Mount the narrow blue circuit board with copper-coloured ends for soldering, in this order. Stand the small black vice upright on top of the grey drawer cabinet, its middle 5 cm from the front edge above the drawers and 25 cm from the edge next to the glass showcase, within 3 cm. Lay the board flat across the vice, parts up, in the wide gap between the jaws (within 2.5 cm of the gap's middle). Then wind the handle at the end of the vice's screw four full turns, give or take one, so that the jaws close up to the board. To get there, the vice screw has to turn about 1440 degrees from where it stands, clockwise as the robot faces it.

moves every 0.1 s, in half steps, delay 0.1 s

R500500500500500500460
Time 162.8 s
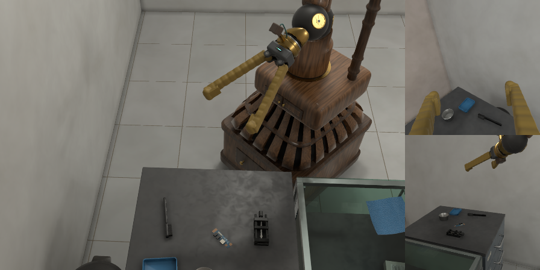C550 R506722455431541440434499576140

R503510497501498499460
R510524493504496499460
R520550487511488500500
R531578477520476501500
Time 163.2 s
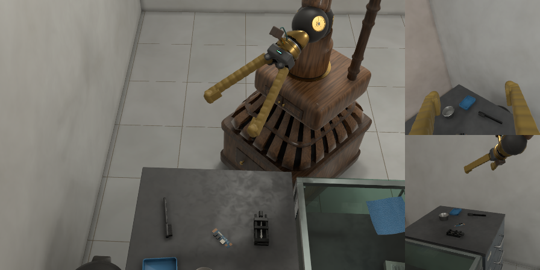C550 R509727453433543439431496573137

R538594470527464502460
R539600469532452503460
R539604472537450499460
R542606475539456491460
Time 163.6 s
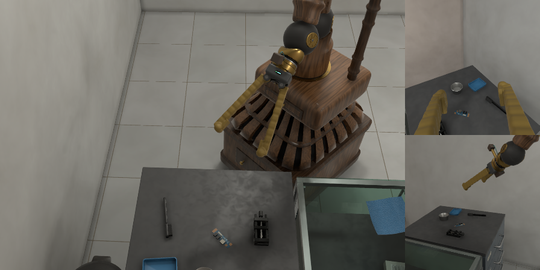C550 R517749446453557433413481545103

R543608473536466483460
R544608470533476474500
R544610470534482471500
R542608469532484470500
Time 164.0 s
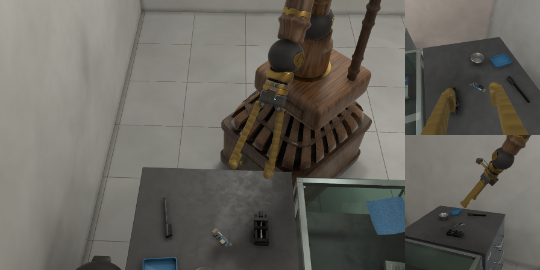C550 R526774440476579443403487522067

R539604469532484473500
R534602469530482480500
R524592470524484488500
R514576474517490492500
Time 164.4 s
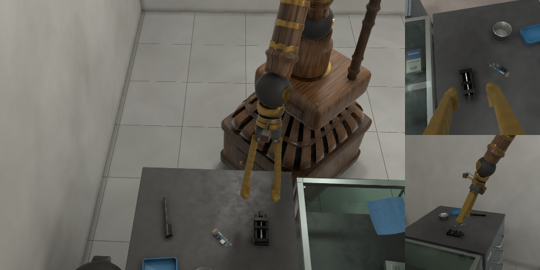C550 R533796433495592461400498509063

R508552482509494495500
R503530489
R500514494
hold
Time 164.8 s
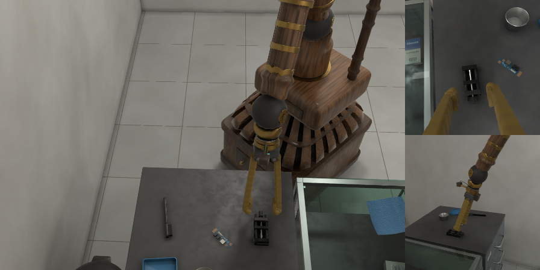C550 R534804431498593464400500507063

hold
R500498500
hold
R499502499
R500514494
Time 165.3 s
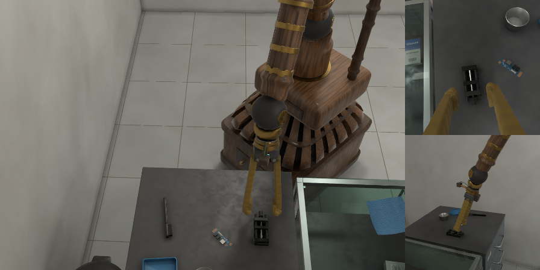C550 R533804430498593464400500507063

R500528489
R499544482
R499552479
R499540482
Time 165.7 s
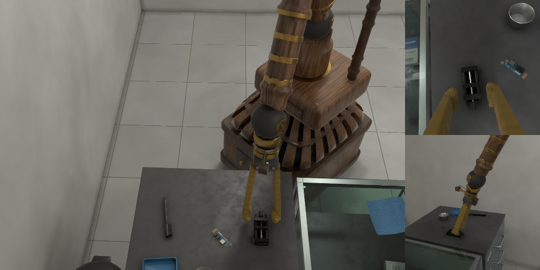C550 R533813427498593464400500507063

R499524490
R499508496
hold
hold
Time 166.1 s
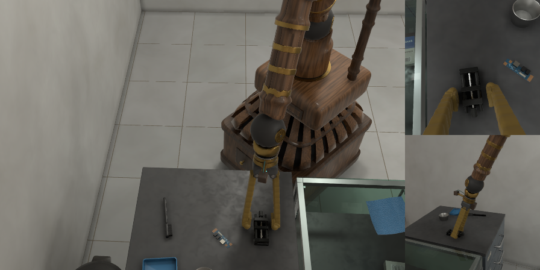C550 R533816425498593464400500507063

R500500500500500500475
hold
hold
hold
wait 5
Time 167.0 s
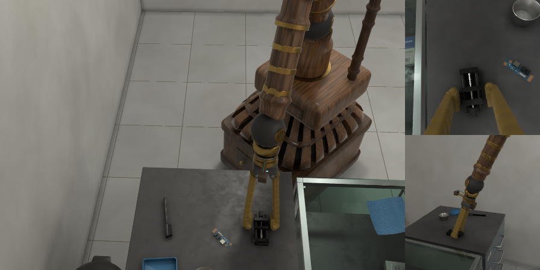C550 R533816425498593464400500507049

hold
hold
hold
hold
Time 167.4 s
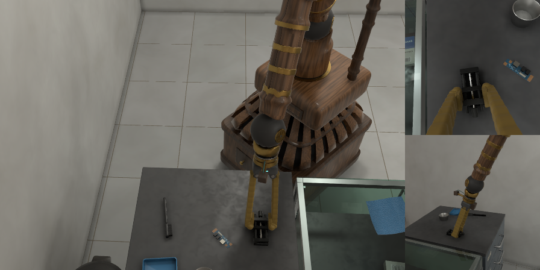C550 R533816425498593464400500507043

hold
R500484503
R496470507
R478464532499498501500
R460468559500496500500
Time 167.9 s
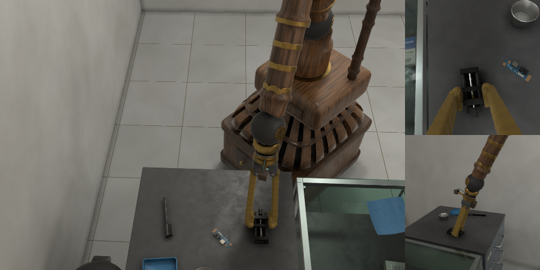C550 R532813427498593464400500506043

R451480576500494500500
R445492584501490501500
R442498584501490501500
R442500587501490501500
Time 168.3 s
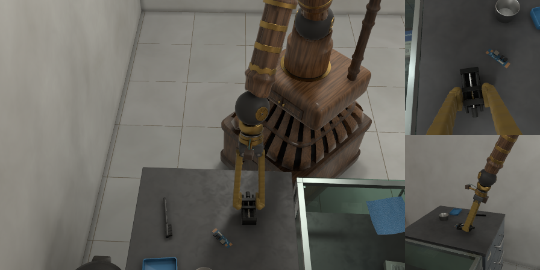C550 R521809444500593463400500501043

R443500589501490501500
R443500586501490501500
R445502584503490500500
R448504579503490500500
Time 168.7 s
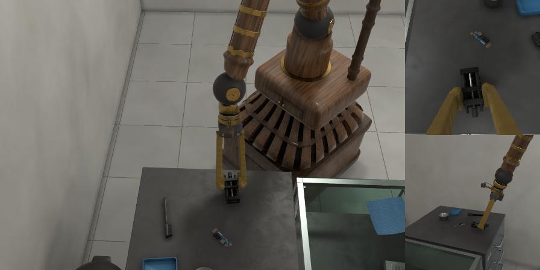C550 R509809462503593463400500493043

R457512565
R470518547
R485518525
R494514508
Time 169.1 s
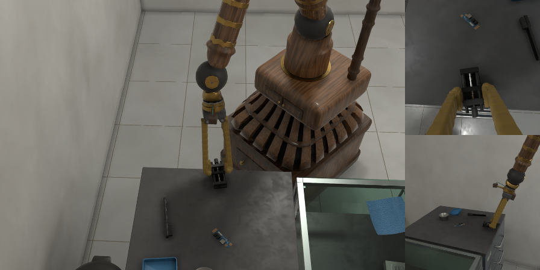C550 R501812475504593464401501489043

R499508501501498501500
hold
hold
R500504500
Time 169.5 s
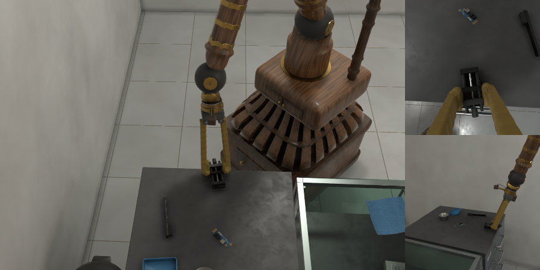C550 R501814475504593464401500489043

R500510500500502500500
R501512501
R503510500
hold
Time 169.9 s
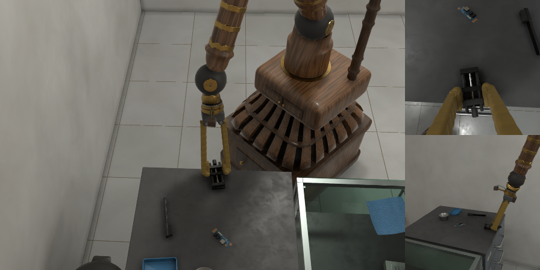C550 R501816475504593465401500490043

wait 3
R499500501500500500511
hold
R500500500
hold
hold
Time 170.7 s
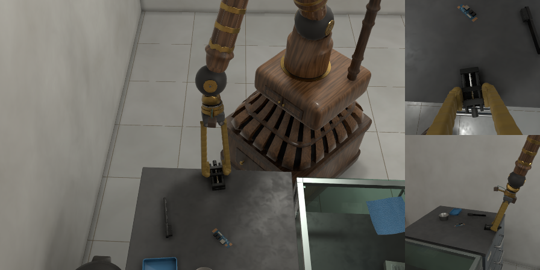C550 R501816475504593465401500489044

hold
hold
hold
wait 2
R500480503
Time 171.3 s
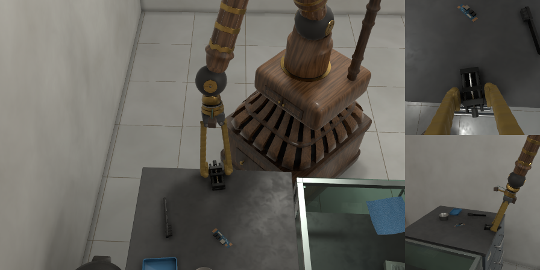C550 R501816475504593465401500489054

R500460500499502501500
R498444474490510507500
R498438445485518514500
R498458428491514525500
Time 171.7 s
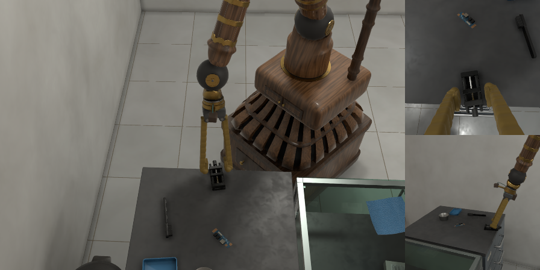C550 R500807472498592460400496495054

R500484424497508535500
R500496421500504538500
R498494428502506534500
R498492439503508527500
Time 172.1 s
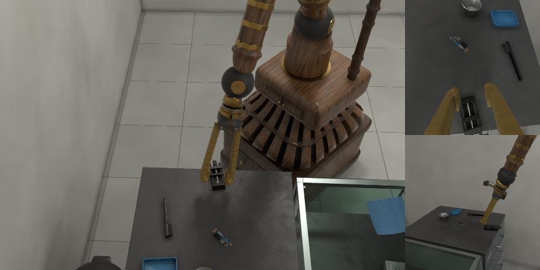C550 R500804455474588460404472501054

R499492446503508524500
R499494449502508523500
R497494453501516516500
R499496460501526507500
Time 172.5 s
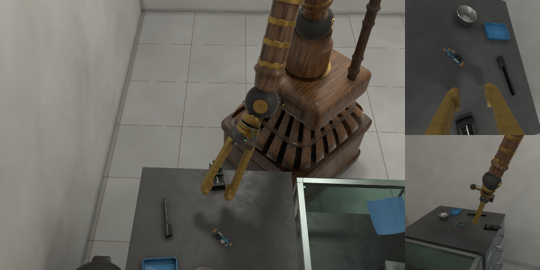C550 R500804444456583465411456506054

R500498465503532503500
R501500466503534497500
R501502469502536493500
R501500469503536489500
